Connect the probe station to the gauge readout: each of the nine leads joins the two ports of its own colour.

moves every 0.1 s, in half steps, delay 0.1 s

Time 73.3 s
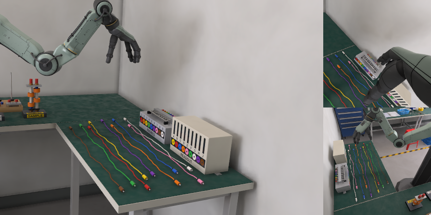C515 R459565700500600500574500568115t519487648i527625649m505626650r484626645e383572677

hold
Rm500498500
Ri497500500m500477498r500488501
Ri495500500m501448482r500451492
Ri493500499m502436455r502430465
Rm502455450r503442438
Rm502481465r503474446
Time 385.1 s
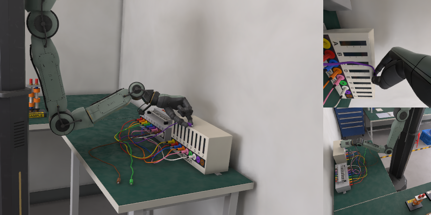C515 R539621656562557445577473558000t520542648i522568650m508553582r487550573e406626642

R471488469500482500500t502514495i502486495m500500497r500501497
R472494465500476500500t503515495i503485494m500501497r500501497
R477500466500474502500t503519494i503482493
R481502468500474502500t503522492i504479491
R485504469500472502500t503525490i504476489m500500499
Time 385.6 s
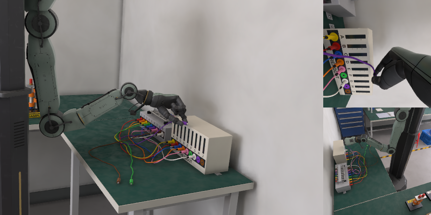C515 R532618649570557457565473571000t519542648i522568650m508554577r487551568e397628637

R487510469498472502500t504528489i505473488
R491512470498472500500t505531487i502470485
R491512472500472500500t509528488
R497518471500468502500
R507528471498464502500t512529488i505470486
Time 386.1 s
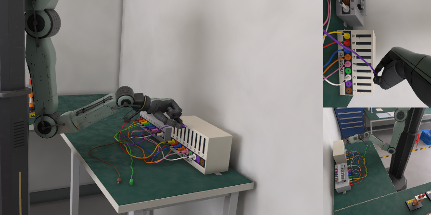C515 R529621641579557476544475586000t514545647i523568650m508554576r487552567e395628635

R513536472498462502500
R515542470500458502500
R518548465498452502500
R521548463498452502500
R520544467498456502500
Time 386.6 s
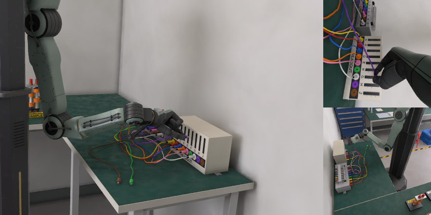C515 R532631634582557507508477597000t516544647i522568650m508554576r487552567e408626628

R517542470498458502500t511530487
R517540472498462502500
R518538477498466502500
R519536483498470502500
R524538492498476502500t503530487
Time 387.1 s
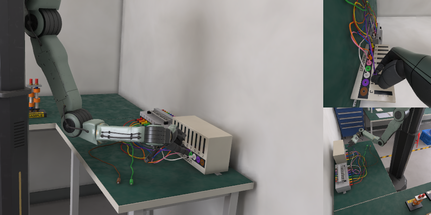C515 R537642627574556537470478593000t523543648i522568650m508554576r487552567e430617615

R526538500498480502500
R522532504498486502500
R515524505498492502500t501530487
R508512503
Rt500527489i505472487
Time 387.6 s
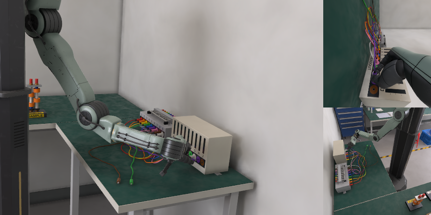C515 R542652627566557549455479587000t524543648i522568650m508554576r487552567e445606609

R500500500t499520493i504479492m500501499r500501499
Rt498512496i502486495
hold
hold
R502498500500496500500i502485495r500499501
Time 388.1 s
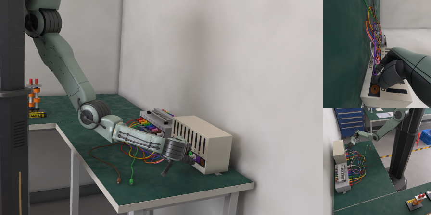C515 R543652627566557548455479587000t522543648i522569650m508555575r487553566e445606609

R504498501500494502500
R508498501500494502500
R506500503500494502500
R504498503
R504500503
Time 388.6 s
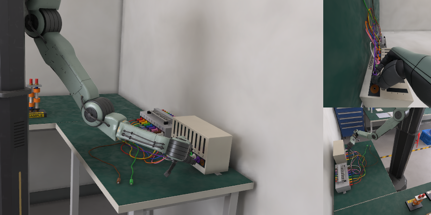C515 R544652628563558551451478585000t522543648i521569651m508555575r487552567e449602608

R506500503t499514495i503484494m500499501
R508500503
R508500503
R508498503t499517494i503481493
R508498503t499520493i504478491
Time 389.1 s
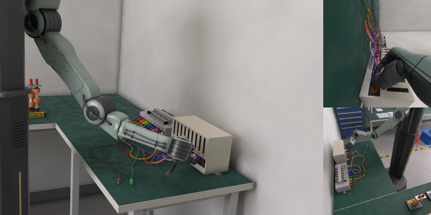C515 R545652628563558552451478584000t522543648i522569650m508554576r487552567e451601608

R508500503t499523491i504474489
Rt500526490i504471487
Rt501529488i502468485
Rt503530487i503467484
R506500503
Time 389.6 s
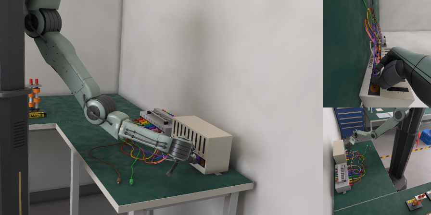C515 R545652629563558551451478584000t519544648i523568650m508554576r487552567e451601608

R511500504
R515500505
R517500505
R519500507
R523500508
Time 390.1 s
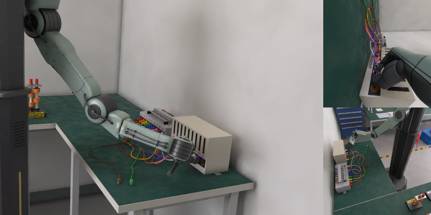C515 R546652629562559552451478584000t519544647i522568650m508554576r487552567e453599607

R525500506
R527498507
R525500506
R527500507
R531498507
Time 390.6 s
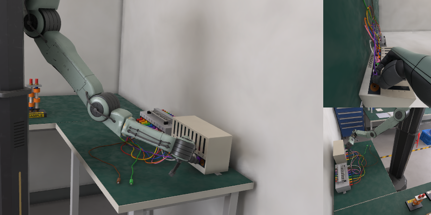C515 R547652629562559552450478584000t520544647i521569650m508554576r487552567e455597607

hold
hold
R517502505
R508502503
R499502504
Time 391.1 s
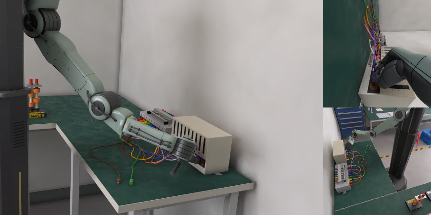C515 R548652629562559552450478584000t523546647i521571651m508554576r487552567e456596607

R493502503
R492502501
hold
R494502501
hold
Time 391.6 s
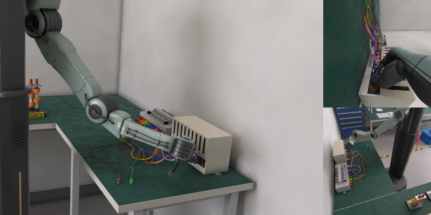C515 R547652629563558551451479585000t521545647i521570651m508554576r487552567e453600608

hold
R494500501t501515495i503482494
R494498501t500499500i500499500
R492494499i500501500
R489488496
R479478490t500501499i500501499
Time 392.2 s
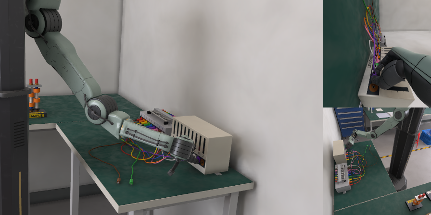C515 R546651629563558551451478585001t521542648i521571651m508554576r487552567e452600608

R468470484500502500500t500500499i500502500
R463470481500508500500t500495500i499506500m500500502r500499502
R461476481500514500500t499495501i499505500r500498506
R463478481498518498500m500499508r500497508
R461480481499522496500t499498501i500500499m500499505r500498508
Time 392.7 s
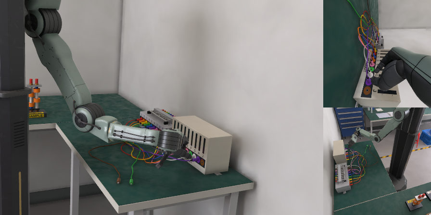C515 R537644624567559546458479588007t521539647i521576651m508554578r487550571e440610610

R459486481499528496500m500499508r500499506
R457490480498534498500t499499501i500499500m500500506
R455490480498538498500m500500506r500500502
R451488477497542495500
R446488473497546495500
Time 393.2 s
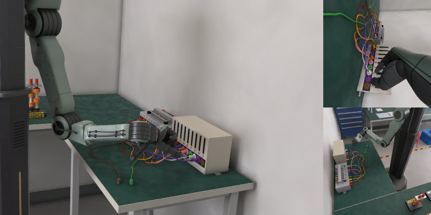C515 R526640618579558521487483598008t520537649i521576650m508552589r487548579e418622618

R442490470494550497500
R438492469494554497500
R438496469494556497500
R438502469492556499500
R439508467492556499500
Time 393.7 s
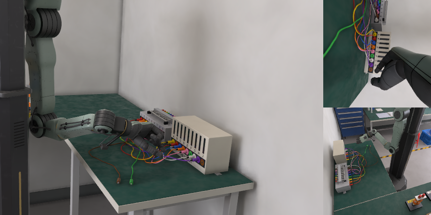C515 R509638607579556478535487593008t520537649i521575650m508552589r487548579e390628635

R441512468492556499500
R447516469494552501500
R454516472494546501500
R460518475494542501500
R465520478493536503500
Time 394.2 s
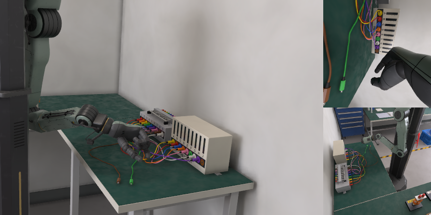C515 R493641597559555440574492566008t520537649i521575650m508552589r487548579e366625648

R469522480495532503500
R474532483496526501500
R482548487496520501500
R489548492498512502500
R494538497500506500500
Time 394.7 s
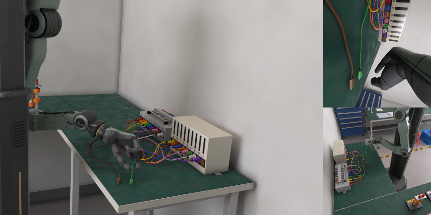C515 R485649592541553426589495546008t520537649i521575650m508552589r487548579e356622648

R498522500
hold
R500502500
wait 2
R502510500500502502500
R502526500500506500500
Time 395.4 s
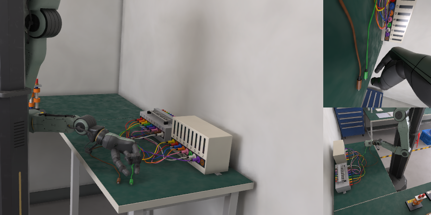C515 R485653591540553425589495544008t520537649i521575650m508552589r487548579e355622648

R502532500
R500530500500502500500
R500522500
R500516500
R500510500
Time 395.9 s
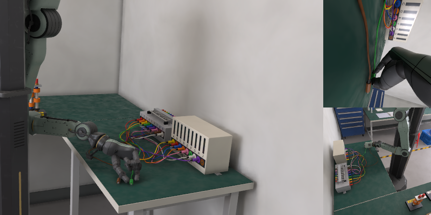C515 R485660591538553424591495542008t520537649i521575650m508552589r487548579e355622647

hold
Rt502499500
hold
Rt502501500i500499500
Rt502505500i501495500
Ri501494500
Rt501505500i501493500
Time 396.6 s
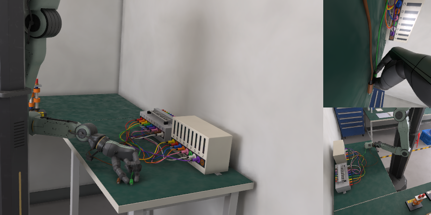C515 R485661591538553424591495542005t518539649i521574651m508552589r487548579e355622647

Rt501501500i501496499
Rt501507498i501491497m500500498r500500499
Rt502513496i502485495m500499496r500500496
Rt502516494i503483494
Rt502515495m500500496r500500496
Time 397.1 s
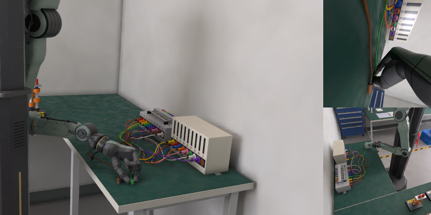C515 R485661591538553424591495542000t519542648i521569650m508552587r487548577e355622647

R500488500t502515495i503484494m500500496r500500497
R502468502m500500496r500500497
R514450511502498500500t503512496i502488496m500500496r500501497
R533442522504496499500t503507498i501493498m500500496r500501497
R556442538507494497500i501494498m500500496r500501497
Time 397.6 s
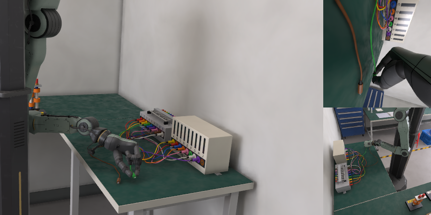C515 R487653593539554425590495543000t518542648i522568650m508552580r487549572e356623646

R576444552509492495500i500494498m500501497r500501497
R587442563511490494500r500501498
R585434571511490494500t502510498i501492498m500502498r500502498
R574426578511488496500t502511497i501490497
R561420581513488496500t503513496i502488496
